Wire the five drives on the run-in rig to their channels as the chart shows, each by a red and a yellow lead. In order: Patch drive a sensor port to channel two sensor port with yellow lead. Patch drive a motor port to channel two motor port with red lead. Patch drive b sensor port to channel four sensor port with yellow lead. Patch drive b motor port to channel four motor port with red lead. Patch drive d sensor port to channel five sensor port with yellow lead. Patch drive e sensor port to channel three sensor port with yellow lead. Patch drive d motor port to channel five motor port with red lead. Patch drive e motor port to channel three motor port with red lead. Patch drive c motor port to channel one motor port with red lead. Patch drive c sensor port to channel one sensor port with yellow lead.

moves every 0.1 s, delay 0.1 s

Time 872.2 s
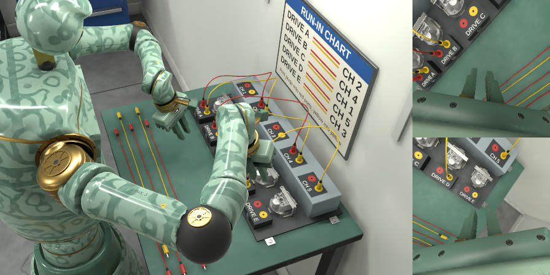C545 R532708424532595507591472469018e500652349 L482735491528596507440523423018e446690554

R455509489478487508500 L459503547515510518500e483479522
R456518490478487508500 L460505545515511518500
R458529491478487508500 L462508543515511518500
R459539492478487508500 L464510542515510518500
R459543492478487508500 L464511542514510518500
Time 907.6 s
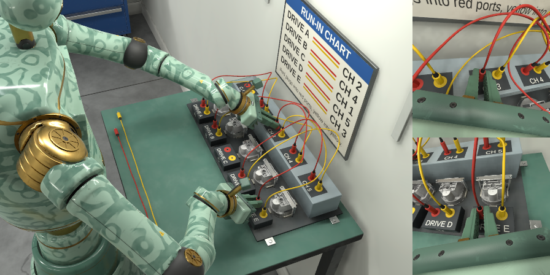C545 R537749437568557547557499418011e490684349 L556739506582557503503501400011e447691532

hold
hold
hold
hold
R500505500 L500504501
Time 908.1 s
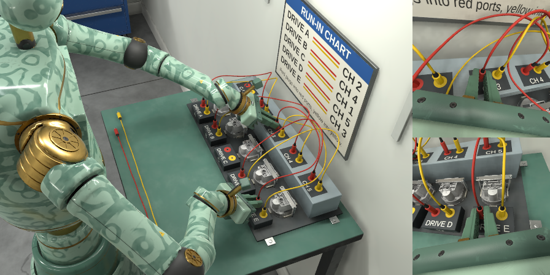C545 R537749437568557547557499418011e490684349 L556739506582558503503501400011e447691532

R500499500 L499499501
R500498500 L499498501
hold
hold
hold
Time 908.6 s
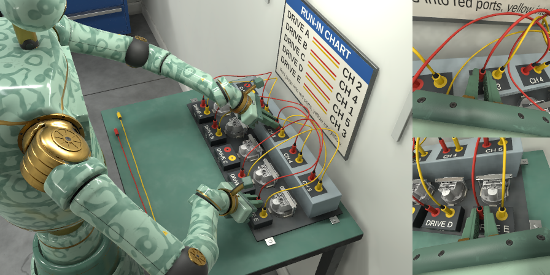C545 R537749437566559546558499418011e490683349 L556739506580560502502501400011e447691533

L499499500
hold
hold
hold
R500498500500500500510 L499499500500500500510
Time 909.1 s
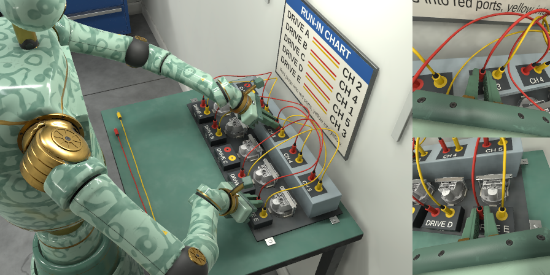C545 R537749437566560546558499418011e490682349 L556739506580560502502501400011e447690533

R500498500500500500507 L499499500500500500507
hold
hold
R498499499 L499499500
R495497497 L495496500
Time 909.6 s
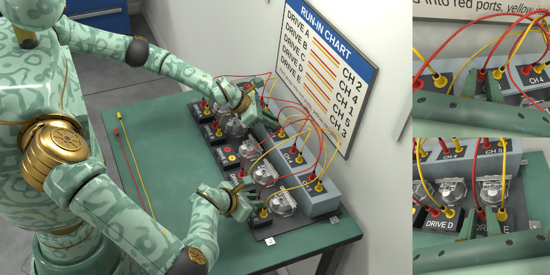C545 R538749437566560546558499418018e490682349 L556739506580560502502501400018e447690533

R491493495 L490490500
R486488492499499500500 L484485500
R483483489497498501500 L479478500502502502500
R481480487493495502500 L476468500504504506500
R481479486489493503500 L475459501506506510500
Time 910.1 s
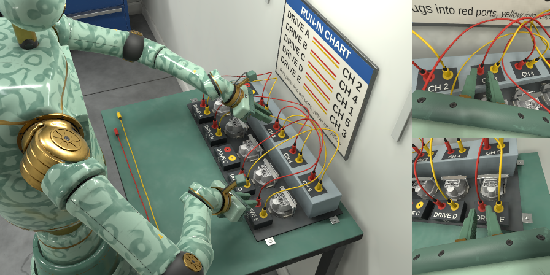C545 R531743433564562545559497420018e489679344 L548731506579561502501503400018e444690539

R480479485486491505500 L474453501509509513500
R479481485483489506500 L469453501510511515500
R478485484481487506500 L460462501511511517500
R477491482480487507500 L450477503512511518500
R477497481478486507500 L441490504513512519500
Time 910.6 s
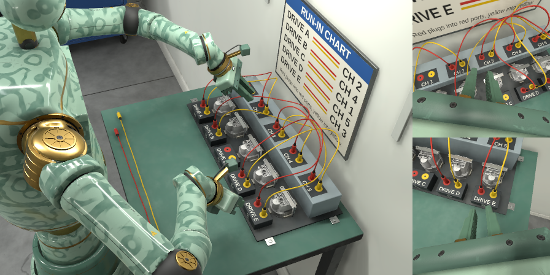C545 R521733425551578536574482435018e488667337 L531710506562578502482516403018e443674551

R476501481477486507500 L435499504513513520500
R476502481477486507500 L433503505513513521500
R477502480478485508500 L432504505513513521500
R478502480478485508500 L431503506513513521500
R479502480477486507500 L432503506513512521500
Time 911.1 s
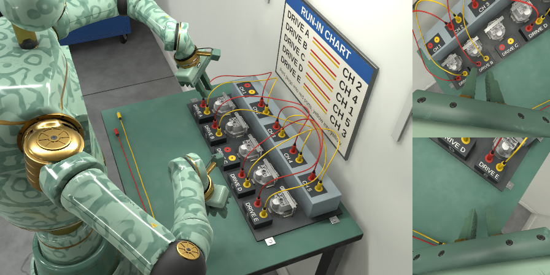C545 R509734414534593513590472465018e490661338 L498709508534593510454526415018e438662560

R478502480477486507500 L432505506514512521500
R478503480477486507500 L435510506513512520500
R478506481478487507500 L439519505513512520500
R478508482479487506500e517497525 L443528504512511519500
R478510483479487506500e517501528 L446535503512511519500
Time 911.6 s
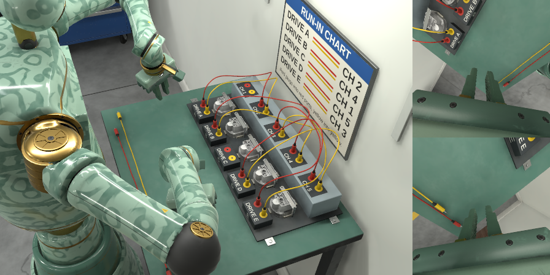C545 R498736404524596483597476499018e496659345 L465715510506596527429523434018e436653562

R475511482479488506500e517503530 L448540503512511518500
R470511481480488507500 L449540503512511518500
R467510480481488506500 L450539503511510517500
R468509480481488506500 L452537503510510516500
R474507483483490505500e508515532 L459532502509509514500e509532480
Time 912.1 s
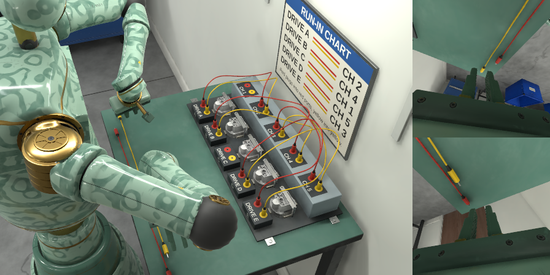C545 R484741395521587456596490527018e503661361 L438735511484587547412509453018e443663555

R482505489487493504500e504516522 L470523501506507510500
R490503494492496502500e501512513 L481514500504504506500
R496502497496498501500e501505506 L491506500
L498501500500500501500
R500500500
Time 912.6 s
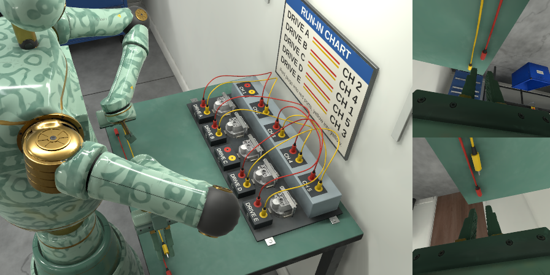C545 R477744390522580444593500537018e505667371 L427744512477580556408501461018e446674547

hold
R500502499 L499502501
R500507497 L498506503
R501512494 L497512505
R502518492501499500500 L496517508
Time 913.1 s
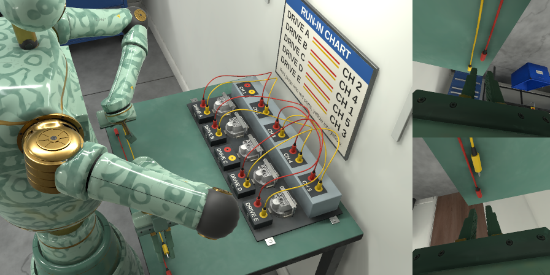C545 R477746390522580444593500537018e505668370 L426746513477580555408500461018e445674548

R503521491e488521479 L496520509
R502520493e487522480 L497518507500500500500
R501516496e490516489 L499515504
R500513498 L500513501
R500511500 L500511500
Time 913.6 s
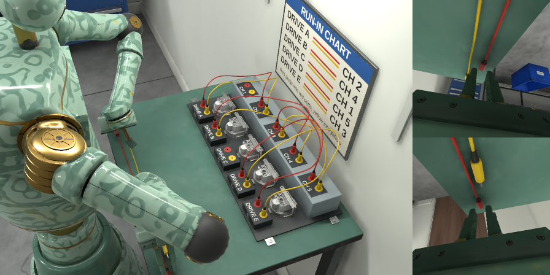C545 R479755386523580444592500538018e500676363 L425755516476580555408500461018e439681551

R500509500 L499509499
R500507500 L500507500
R499504500 L500504500
L500502500
hold
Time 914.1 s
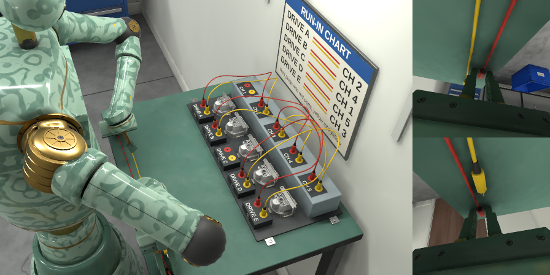C545 R479759386523580444592500538019e499679363 L425759516477580556408500461018e438685551

R499501500500500500482 L500501499500500500482
hold
hold
hold
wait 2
R500496502 L501496501
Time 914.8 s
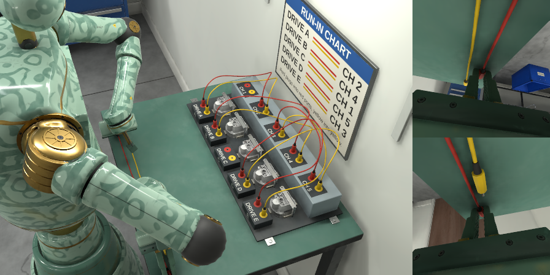C545 R479759386523580444592500538011e499679363 L425759516476580556408500461011e438685551

R501491504501501501500 L503490502499500499500
R504484508504502500500 L510480504498498497500
R507480513507504499500 L517470507496495494500
R511477520512507497500 L526461511494492489500
R515476526517509497500 L532455515492489485500e476463534
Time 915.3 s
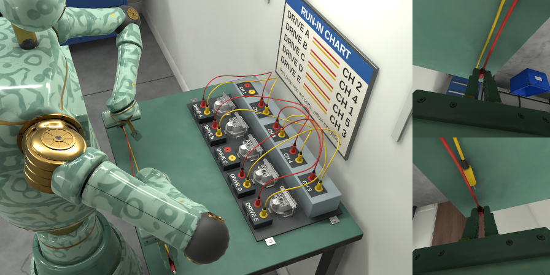C545 R481751392521585452595495532011e500673361 L432747519481585549411506455011e436673558

R518477531521510496500 L538452517490487482500
R520478534522511496500 L541451518489487481500
R520479537522512496500 L542454517488487480500
R518480540523512496500 L541457517488486480500
R516481542523512496500 L541461517488486480500
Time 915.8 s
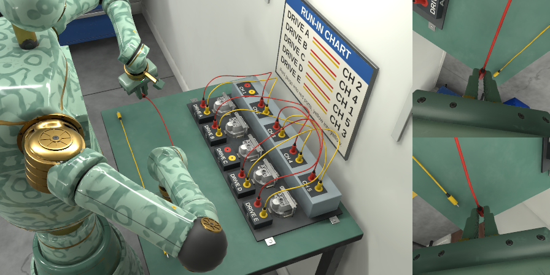C545 R490740408520596479598482510011e499667353 L451725527500595531427521435011e421660572

R515481543523512496500 L542462517488486479500
R514481544524512496500 L541464517488486479500
R512482544524512495500 L541465517488486479500
R512486546523512495500 L542472517488486479500
R513491548523512496500 L545480518488486480500
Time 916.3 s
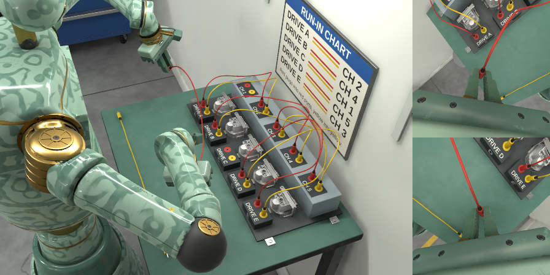C545 R497731431527595515595477480011e498666352 L472706536530594514456527414011e405654578

R513497552524512496500 L550491520488486480500
R512503554524512496500 L555500521488486479500
R511507555523512496500 L558506521488486479500
R511508554523512496500 L557509522489486479500
R510508548521510496500 L551515520490488481500
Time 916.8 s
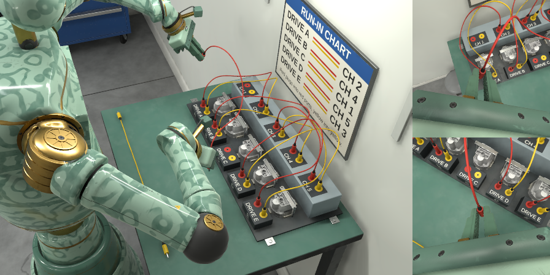C545 R505731461540579546585486449011e500680365 L503705548561579507491516402011e405662577

R509509540518509496500 L542522516491490484500
R507510530514507497500 L532530511493491487500
R505512523511506498500 L525536509494493489500
R503512518509505498500 L519538506495494491500
R503511515508504499500 L515536505496495493500
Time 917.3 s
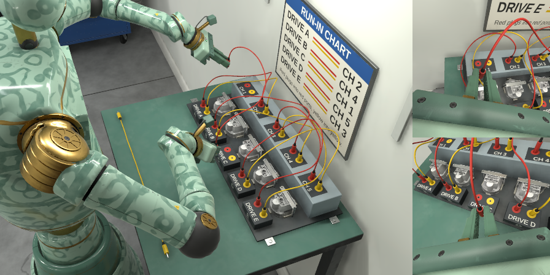C545 R508736477550565558578496437011e496692374 L519720555576564509508504400011e410674573

R502508511506503499500 L510528503497497495500
R501505507504502499500 L506519501498498497500
L503509500
R500501500 L501504499
hold
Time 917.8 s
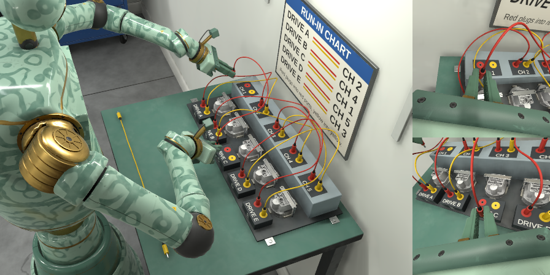C545 R509739480552560560576500435011e494696376 L523728557579561510512501401011e412680570

hold
hold
hold
hold
hold
hold
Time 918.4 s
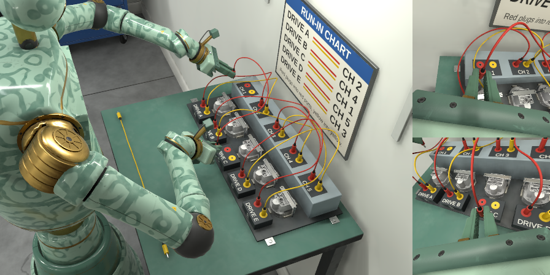C545 R509739480552560560576500435011e494696376 L523729556579561510511501401011e412680570

R503501504 L505501500500500499500
R508503509 L511503501
R513505515501500499500 L519506502501500499500
R516506519502500498500 L524507502
R515507518 L523509502500500498500
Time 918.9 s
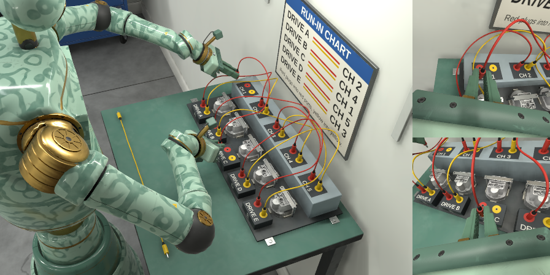C545 R512740483553560560576499435011e494696379 L527730557580560510511501401011e415681568

R512508513 L517509502
R507508508 L510509501
R503508504 L505507501
R500508501 L501507500
R500507500 L500507500
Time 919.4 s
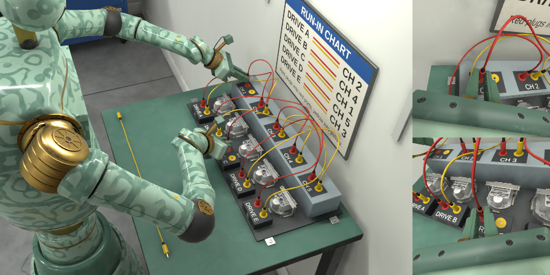C545 R518745490553558561576499435011e494697386 L536735558580559509511501401011e423683563

R499507500 L500507500
R500507499 L500507500
R500510500 L499510500
R500513500 L499513500
R500513500 L500515500
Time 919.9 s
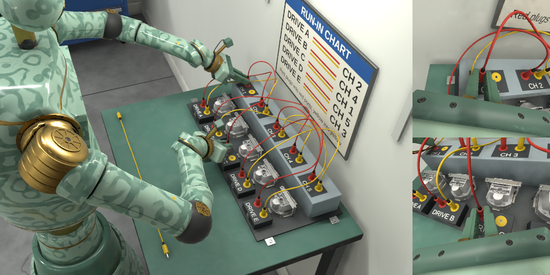C545 R518748490554558562576499435011e493698386 L536738558581558510511501401011e423685562

R500514500 L500515500
L500512500
hold
R500511500
hold
R500510500 L500510500
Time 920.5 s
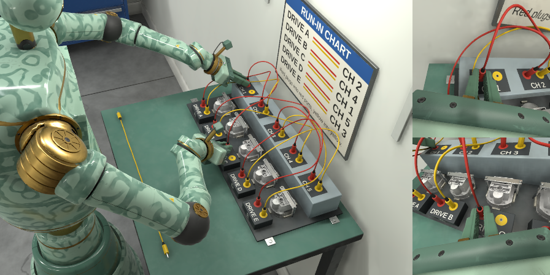C545 R518749490555556562576499435011e492699386 L536739558582557510511501401011e423686561

R500504500 L499505500
R500499500 L499499500
R500497500 L499498500
hold
hold
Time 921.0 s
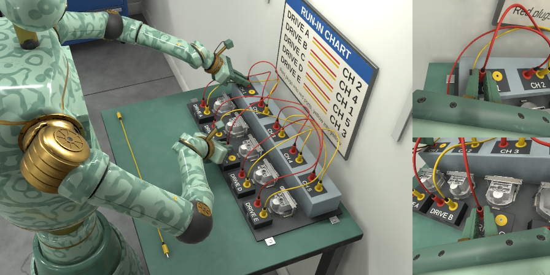C545 R518749490553559561576499435011e493699386 L536739558581558509511500401011e423685562

R499499500500500500500 L499497500
hold
hold
hold
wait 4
R499499500500500500510 L499497500501500499510
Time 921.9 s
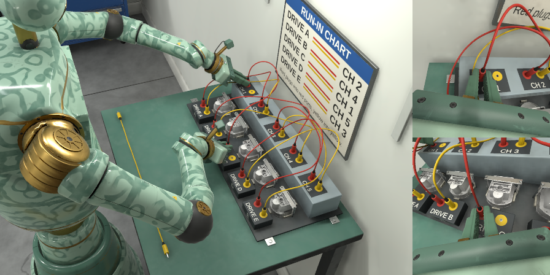C545 R518749490553559561576499435011e493698386 L536739558580559509511501401011e423685562

R499499500500500500507 L499498500500500499507
hold
hold
hold
R499498497 L497498499
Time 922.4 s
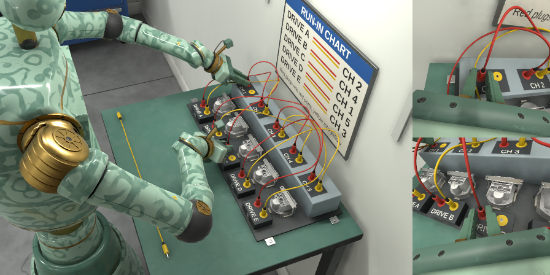C545 R518749490553559561576499435018e493698386 L536739558581558509511500401018e423685562

R496494495501500499500 L494495499
R492490491500500499500 L488490499501500500500
R489486487499499500500 L483485498501501501500
R486483484496498501500 L478476498502502504500
R485481482492496502500 L476466498504505507500
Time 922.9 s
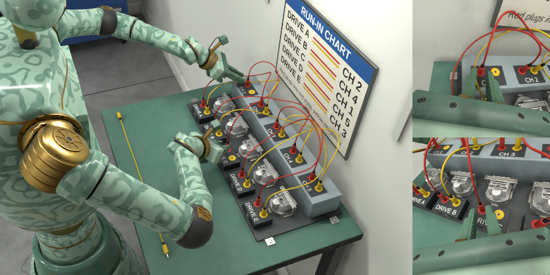C545 R514744486553559561576499435018e493698382 L530734558580559509511502401018e419684565

R484479481488494502500 L475458497507508510500
R484478480485492503500 L474452498509510513500
R483482478482491504500 L470455496510511516500
R482486474480490504500 L464465493510512518500
R481492469479490504500 L457479490511513519500
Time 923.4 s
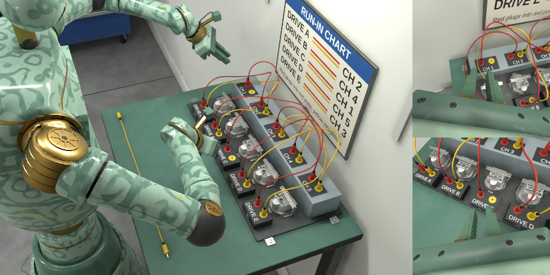C545 R506734475543575550584488447018e499687377 L516712556567574508494516401018e412666574

R480498464479489504500 L451492488512514519500
R480502461478489504500 L447500486512514520500
R480502460477489504500 L445502486512514520500
R480502460477489505500 L445503487512514521500
R480502460477489505500 L445503487513514521500
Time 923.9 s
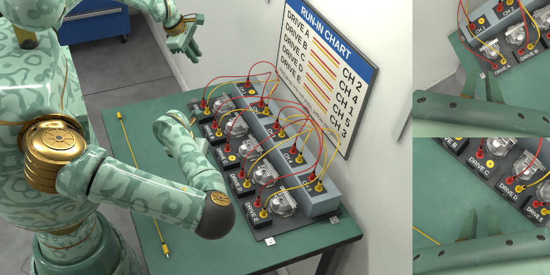C545 R496733456530592525593478471018e504675374 L490709549542590511463528411018e405657577

R480502459477489504500 L446503487513513521500
R480501459477489504500 L446504487513513520500
R481503461477489505500 L448510488512513520500
R481505463477489505500 L451519489512513521500
R482508465478490504500 L454529489512513521500
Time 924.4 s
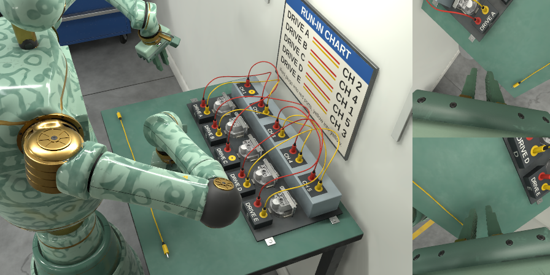C545 R485735433521597489598480502018e507666377 L461713542511596527431527432018e405653578

R483510466478490504500 L456537488512513520500
R484511467478490504500 L456542488512513519500
R484511468478490504500 L455542487512513519500
R484511469479490504500 L454541487511513518500
R485510471480490504500 L455538487511511517500
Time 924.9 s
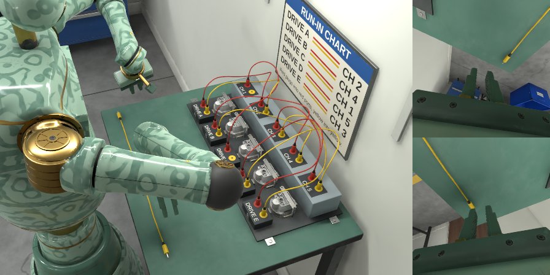C545 R478740418519590460597490524018e508665384 L440732536489589545412513454018e415660574

R488508476484492503500 L463531489509509514500
R492505483489494502500 L475521492506507510500
R495503490493497501500e499506507 L487512496503504506500
L494505498
hold
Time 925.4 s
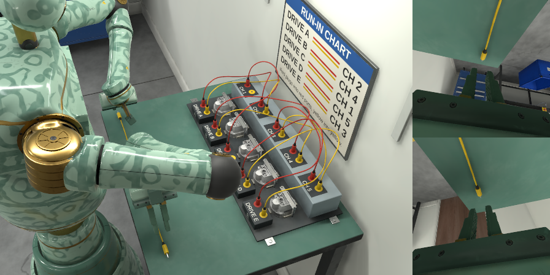C545 R473744408521580444593500536018e507668393 L426745531480580557406501466018e428671565

hold
L500500500
R500505498 L500504502
R501511496 L499510505500499500500
R502517493 L497516508
R502521492 L497519510499498500500
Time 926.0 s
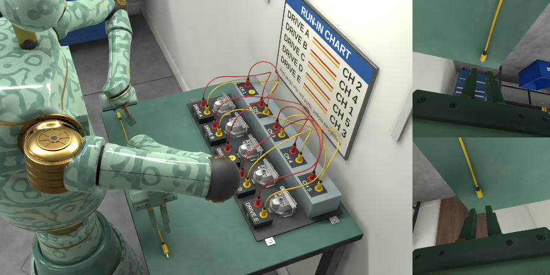C545 R473746408521580444593500536018e507670392 L426747532480580557406500466018e427672566

R502520493 L497518509
R501516496 L498516506
R500513498 L499513502
R500511499 L499511500500500500500
R500510500 L500509499
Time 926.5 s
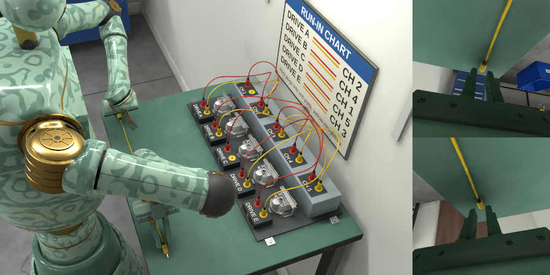C545 R474755405521580443594500535018e504677388 L424755536478580556407500464018e421678567

R500508500 L500508499
R500505500 L500505499
R500502500 L500502500
L500500500
hold
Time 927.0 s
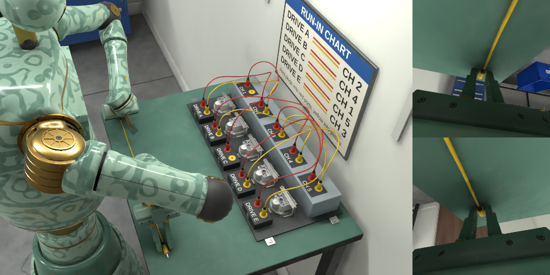C545 R474759405522580444593500536018e503680387 L424759536478580556407500464018e420680566

R500500500500500500482 L500500500500500500482
hold
hold
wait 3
R500496501 L501496500
R501491502501500500500 L504490501499500499500
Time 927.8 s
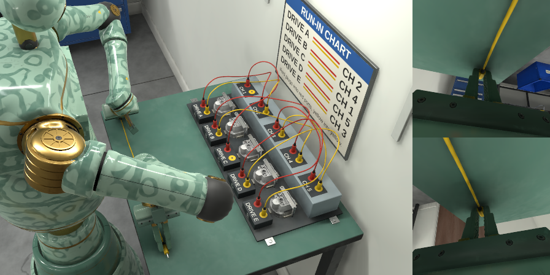C545 R474759405522580444593500536011e503680388 L424759536478580556407500464011e420680566

R503484505504502500500 L510479502498498497500
R505479509507504499500 L516470503496495494500
R508476514513507497500 L524461504494492489500
R510476516517509496500e502484472 L530455506491489485500
R513477519520511495500 L535452507489487483500
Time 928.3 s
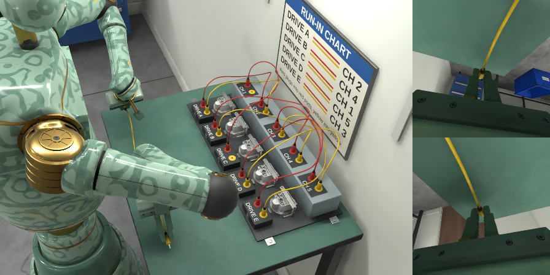C545 R477750409520585452595495530011e506673384 L431747537483585550410506458011e417671571

R515478521521512495500 L539451507488486481500
R517479525522512495500 L540454506488486480500
R518480527523512495500 L540458504488486480500
R519480530523512495500 L541461503488485480500
R520480531523512495500 L543463503488485480500
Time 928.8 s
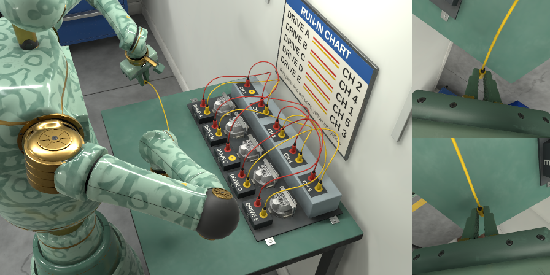C545 R486738422521597486598479501011e504666366 L453721541507596527431524432011e402655578

R520481532523512495500 L543465504488486480500
R519482532523512495500 L545466504488486479500
R519486533523512495500 L547472504488486479500
R519491534523512495500 L550480504487486480500
R519498537523512495500 L555491504487486480500
